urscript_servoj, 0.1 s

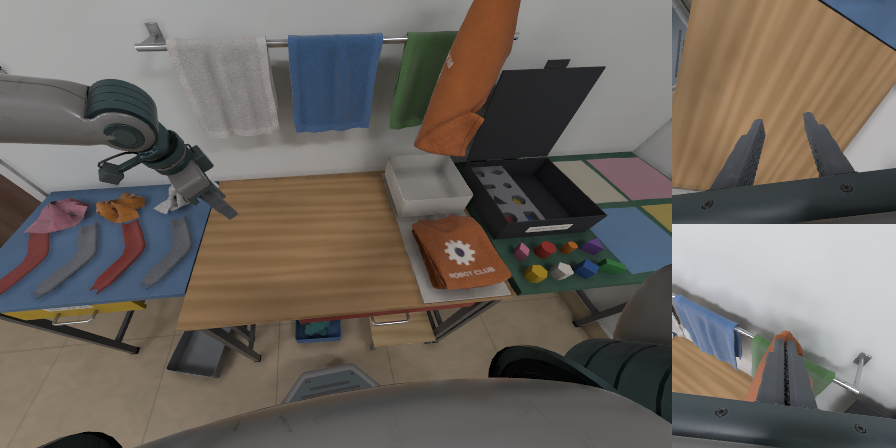R joints 109 62 -57 89 89 -82 11, 682 -433 694, 80 29 -52, 34 -94 0, 2. L joints 117 45 -118 126 88 -62 19, 546 183 273, 24 -13 -96, 86 49 15, 51. Torso joints 748. Base. Camera 129 -14 686, 60 -10 -79, -17 -99 0
servoj([1.9029, 1.0854, -0.9987, 1.5593, 1.5513, -1.4283, 0.1836]) # right
rq_move(251) # right
servoj([2.0411, 0.7867, -2.0524, 2.2070, 1.5285, -1.0891, 0.3285]) # left
rq_move(154) # left
set_torso([0.748])
set_base([0.000, 0.000, 0.0000])

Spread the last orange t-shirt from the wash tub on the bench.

servoj([1.8942, 1.0896, -0.9826, 1.5901, 1.5386, -1.3842, 0.1974]) # right
rq_move(255) # right
servoj([2.0262, 0.8323, -2.0431, 2.2158, 1.5239, -1.0480, 0.2898]) # left
set_base([0.000, 0.000, 0.0004])
